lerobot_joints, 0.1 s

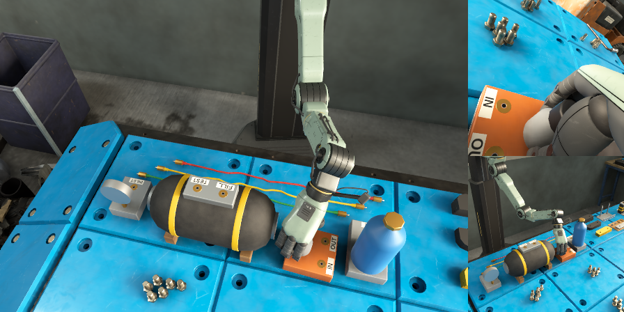R joints 1 40 76 -22 -86 35, 802 -73 859, 0 1 -100, 76 -65 0, 49, tips 20 22 149, 27 90 150, 5 89 150, -16 84 145. Torso joints 545. Base. Camera 1201 -238 1790, -60 -1 -80, 2 100 -3
{"j1.pos": 0.9, "j2.pos": 40.3, "j3.pos": 75.5, "j4.pos": -22.4, "j5.pos": -86.0, "j6.pos": 35.4, "grip.pos": 42, "thumb_x.pos": 19.6, "thumb_y.pos": 21.7, "thumb_z.pos": 149.0, "index_x.pos": 27.4, "index_y.pos": 89.5, "index_z.pos": 150.2, "middle_x.pos": 5.3, "middle_y.pos": 89.5, "middle_z.pos": 149.8, "ring_x.pos": -16.0, "ring_y.pos": 84.2, "ring_z.pos": 145.5, "t1.pos": 544.9, "forward.pos": 0.0, "left.pos": 0.0, "turn_left.pos": 0.0}

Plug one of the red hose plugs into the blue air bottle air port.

{"j1.pos": 0.9, "j2.pos": 40.4, "j3.pos": 75.3, "j4.pos": -22.4, "j5.pos": -86.0, "j6.pos": 35.4, "grip.pos": 28, "thumb_x.pos": 23.6, "thumb_y.pos": 67.7, "thumb_z.pos": 133.0, "index_x.pos": 26.4, "index_y.pos": 60.6, "index_z.pos": 142.2, "middle_x.pos": 5.3, "middle_y.pos": 74.5, "middle_z.pos": 145.8, "ring_x.pos": -16.1, "ring_y.pos": 84.5, "ring_z.pos": 145.5, "t1.pos": 544.8, "forward.pos": 0.0, "left.pos": 0.0, "turn_left.pos": 0.0}
